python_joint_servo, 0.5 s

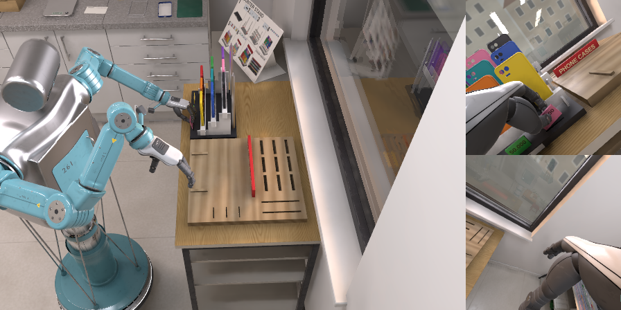R joints 100 9 -46 80 48 -115 49, 539 -73 526, 0 0 -100, 100 0 0, 96, tips 15 -12 123, 21 106 124, 4 106 125. L joints -57 46 29 96 10 7 57, 262 574 57, 41 -2 -91, -87 -30 -38, 0, tips 17 -44 121, 22 -58 124, 4 -56 124. Torso joints 379. Base. Camera 967 -732 1466, -24 62 -75, 94 35 0
right.servo_j([1.740, 0.163, -0.811, 1.400, 0.845, -2.012, 0.849])
right.gripper.move(0.096)
right.move_thumb(0.015, -0.012, 0.123)
right.move_index(0.021, 0.106, 0.124)
right.move_middle(0.004, 0.106, 0.125)
left.servo_j([-1.003, 0.809, 0.503, 1.680, 0.178, 0.125, 0.999])
left.gripper.move(0.000)
left.move_thumb(0.017, -0.044, 0.121)
left.move_index(0.022, -0.058, 0.124)
left.move_middle(0.004, -0.056, 0.124)
torso.move(0.379)
base.move(0.000, 0.000, 0.000)

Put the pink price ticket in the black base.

right.servo_j([1.739, 0.163, -0.812, 1.398, 0.845, -2.011, 0.848])
left.servo_j([-0.888, 0.717, 0.478, 1.561, 0.030, 0.324, 0.995])
left.move_thumb(0.017, -0.054, 0.117)
left.move_index(0.021, -0.053, 0.122)
left.move_middle(0.004, -0.051, 0.122)
